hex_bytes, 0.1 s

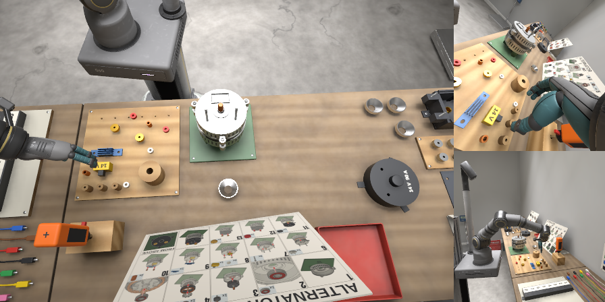R -345 536 174, 0 100 -1, 99 0 -11, 58, tips 13 4 105, 17 75 106, 4 75 105. Base. Camera 674, 1 94 35, 100 -1 0

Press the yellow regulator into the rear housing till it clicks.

8287F38D18068047AB478800800800800800800800800800800800800
